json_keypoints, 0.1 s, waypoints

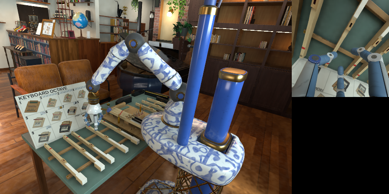R 458 251 89, 1 -1 -100, -1 100 -1, 48, tips 0 -18 146, 34 20 147, -34 20 147. Base. Camera -282 758 650, 55 -74 -38, -78 -62 8
{"arm": {"points": [456.7, 252.1, 209.1, 458.0, 216.6, 89.4, 457.0, 285.1, 88.7], "thumb": [0.0, -17.8, 146.3], "index": [33.8, 19.8, 146.5], "middle": [-34.2, 20.3, 146.7]}, "base": [0.0, 0.0, 0.000]}

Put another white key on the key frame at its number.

{"arm": {"points": [446.5, 303.3, 195.7, 452.8, 268.4, 76.0, 451.5, 336.9, 75.6], "index": [33.8, 20.1, 147.0], "middle": [-35.1, 21.3, 146.4]}, "base": [0.2, -0.3, 0.001]}
